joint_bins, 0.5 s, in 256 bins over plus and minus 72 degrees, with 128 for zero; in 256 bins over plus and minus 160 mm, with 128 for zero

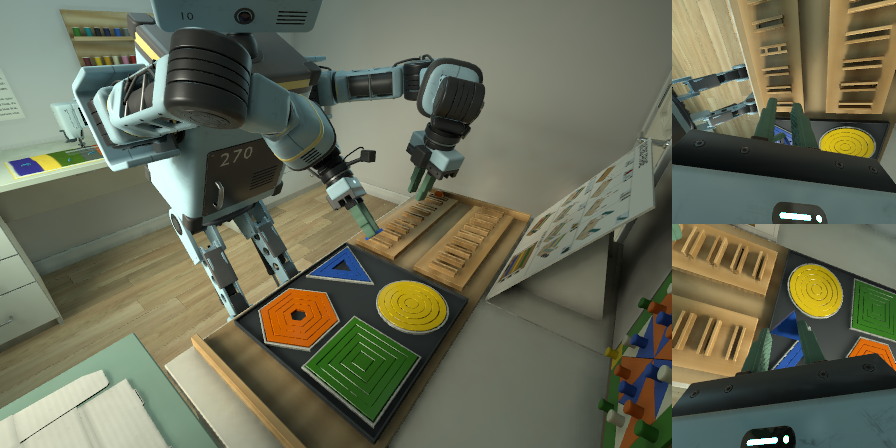R joints 136 2 -118 117 -127 80 94, 477 20 898, 70 0 -72, 36 -86 35, 36. L joints 126 26 -95 83 109 -100 126, 514 142 956, -27 5 -96, 89 -36 -27, 20. Torso joints 386. Base. Camera 790 -460 1253, -56 65 -51, 76 65 -1

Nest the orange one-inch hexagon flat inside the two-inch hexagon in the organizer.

121 147 136 119 174 111 86 69 123 160 126 154 110 135 74 46 130 128 128 128
